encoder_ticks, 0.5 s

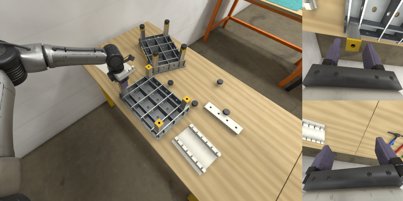R joints -33 127 15 102 119 -63 20, 481 -450 310, 0 0 -100, 0 -100 0, 94. L joints 97 51 -118 92 94 -68 14, 553 339 160, 0 0 -100, -43 -90 0, 52. Torso joints 378. Base. Head 23 60. Camera 221 26 710, 46 19 -87, 39 -92 0
1675,3497,2215,3204,3398,1328,2278,94,3152,2624,711,3095,3115,1277,2209,52,378,0,0,2048,2310,2733

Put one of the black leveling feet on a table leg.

1678,3497,2215,3203,3399,1325,2278,94,3183,2627,700,3104,3134,1263,2207,52,376,0,0,2048,2309,2733
